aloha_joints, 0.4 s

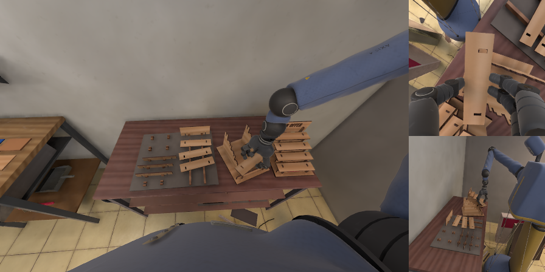R joints 121 46 -143 143 -55 -11 141, 460 -274 167, 2 1 -100, 83 55 3, 47, tips 0 -36 176, 15 34 178, -15 34 178. Torso joints 804. Camera 131 -11 794, 63 -3 -78, -5 -100 0
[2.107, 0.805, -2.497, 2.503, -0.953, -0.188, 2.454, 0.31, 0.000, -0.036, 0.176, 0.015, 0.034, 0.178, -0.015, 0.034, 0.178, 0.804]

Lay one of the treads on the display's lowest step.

[1.883, 0.923, -2.362, 2.439, -1.066, -0.298, 2.588, 0.21, 0.000, -0.022, 0.173, 0.015, 0.023, 0.176, -0.015, 0.022, 0.175, 0.805]
